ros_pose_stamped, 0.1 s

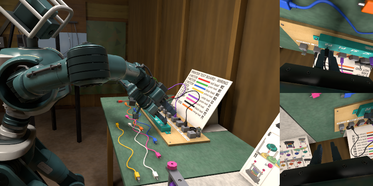R 541 -223 194, 71 -1 -71, 0 100 -1, 26. L 602 -11 66, 71 -2 -70, 1 100 -1, 13. Base. Camera 213 -950 467, 26 93 -25, 97 -26 3
right_pose: {position: {x: 0.5414, y: -0.2234, z: 0.1944}, orientation: {x: -0.002, y: 0.924, z: -0.005, w: 0.381}}
right_gripper: {position: 0.0260}
left_pose: {position: {x: 0.6017, y: -0.0106, z: 0.0658}, orientation: {x: 0.005, y: 0.922, z: -0.008, w: 0.386}}
left_gripper: {position: 0.0130}
base: {forward: 0.0000, left: 0.0000, turn_left: 0.000}

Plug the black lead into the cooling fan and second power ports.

right_pose: {position: {x: 0.5419, y: -0.2235, z: 0.1941}, orientation: {x: -0.002, y: 0.925, z: -0.004, w: 0.381}}
right_gripper: {position: 0.0265}
left_pose: {position: {x: 0.6025, y: -0.0112, z: 0.0598}, orientation: {x: 0.005, y: 0.922, z: -0.008, w: 0.386}}
left_gripper: {position: 0.0000}
